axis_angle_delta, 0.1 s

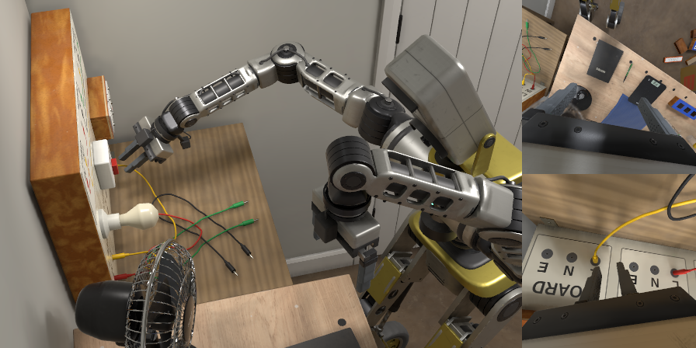R 556 -587 107, 75 -21 -63, 2 96 -29, 28. L 437 162 472, 0 0 -100, 0 100 0, 110. Base. Camera 870 705 1367, -33 -61 -72, -87 50 -2

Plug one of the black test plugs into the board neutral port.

right position: -1.1 2.8 0.3; rotation: 0.17 0.01 0.98 9.1
left position: 0.0 0.0 0.0
